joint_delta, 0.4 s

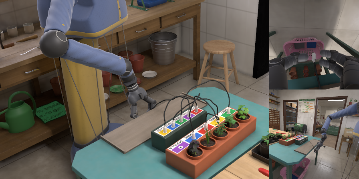R joints 71 60 -120 124 -32 -45 60, 536 -297 721, 34 8 -94, 29 94 18, 31, tips 0 -27 158, 15 26 160, -15 26 160. Torso joints 795. Base. Camera 1500 -1843 1878, -49 73 -47, 85 52 -7

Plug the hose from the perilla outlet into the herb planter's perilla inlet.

R500517504497527534468499t500500501i500500500m500500500 B500500500
